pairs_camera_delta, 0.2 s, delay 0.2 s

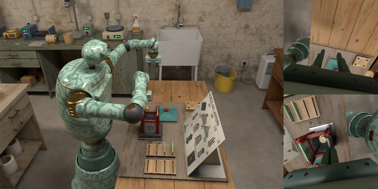R 6 88 1412, 5 84 54, -99 -1 10, 3. L 86 -173 1729, 4 84 54, 100 2 -10, 39. Base. Camera 1839, -4 -85 -53

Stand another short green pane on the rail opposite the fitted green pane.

R: position x=+0 y=+12 z=+7 rotation rx=+0.0 ry=+0.1 rz=-0.1 grip=-3 | L: position x=+0 y=+0 z=+0
